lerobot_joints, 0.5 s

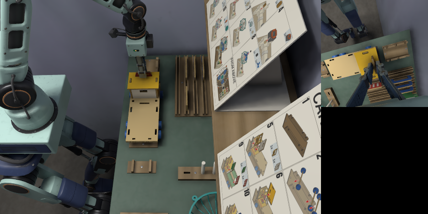R joints -23 19 11 122 -6 40 38, 362 215 138, 0 0 -100, 0 100 0, 13. Torso joints 344. Base. Camera 515 -562 1024, -8 57 -82, 100 3 -7
{"j1.pos": -23.3, "j2.pos": 18.5, "j3.pos": 11.2, "j4.pos": 121.9, "j5.pos": -5.7, "j6.pos": 40.1, "j7.pos": 38.2, "grip.pos": 9, "t1.pos": 344.0, "forward.pos": 0.0, "left.pos": 0.0, "turn_left.pos": 0.0}

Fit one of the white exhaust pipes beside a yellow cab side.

{"j1.pos": -20.4, "j2.pos": 14.0, "j3.pos": 12.0, "j4.pos": 121.2, "j5.pos": -3.1, "j6.pos": 44.3, "j7.pos": 32.8, "grip.pos": 9, "t1.pos": 344.0, "forward.pos": -0.2, "left.pos": -0.2, "turn_left.pos": 0.0}
